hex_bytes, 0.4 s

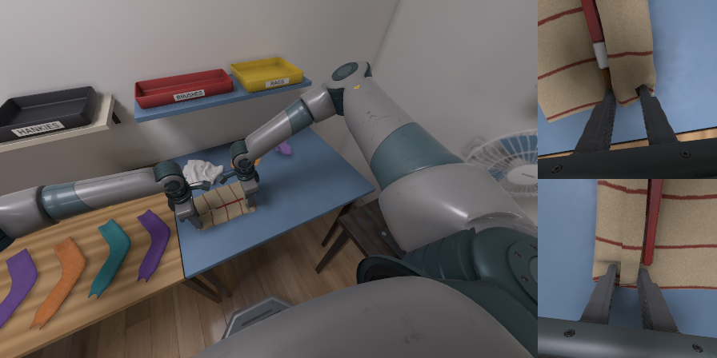R -80 634 421, 0 100 1, -39 0 92, 29. L -274 632 329, 0 100 0, 39 0 -92, 32. Base. Head -23 49. Camera 650, 0 76 65, 100 0 0

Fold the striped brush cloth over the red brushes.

8068017FE8098007FFDAB8068057FE800800800D35800800800800800
